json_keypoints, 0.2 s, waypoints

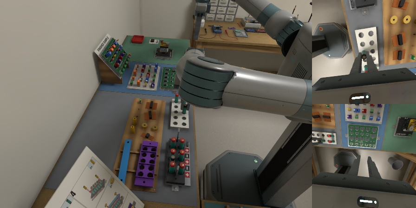R 493 -323 267, 0 0 -100, 0 -100 0, 28. L 503 6 55, 1 0 -100, 100 7 1, 17. Base. Camera 539 695 669, 11 -74 -67, -98 -17 3
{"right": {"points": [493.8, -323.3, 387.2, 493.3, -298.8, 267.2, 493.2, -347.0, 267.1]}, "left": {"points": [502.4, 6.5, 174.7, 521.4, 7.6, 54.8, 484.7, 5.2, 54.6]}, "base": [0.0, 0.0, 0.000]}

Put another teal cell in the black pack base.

{"right": {"points": [494.2, -320.1, 401.7, 494.4, -296.0, 281.7, 493.5, -344.2, 281.7]}, "left": {"points": [502.6, 7.4, 191.6, 517.2, 8.2, 71.6, 489.4, 6.4, 71.5]}, "base": [0.2, 0.0, 0.000]}
